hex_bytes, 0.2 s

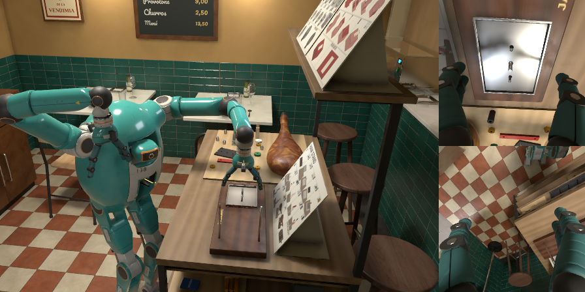R -365 573 1069, 0 100 0, 57 0 82, 126, tips 0 -75 146, 12 74 147, -12 74 147. L 108 793 1311, 0 100 0, -99 0 10, 126, tips 0 79 143, 12 -78 144, -12 -78 144. Base. Camera 1767, 1 42 91, 100 -1 0

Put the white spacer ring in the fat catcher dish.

8008008008008008000008008008008008008008008008007FF8047E3800800800000800800800800800800800800800800800800
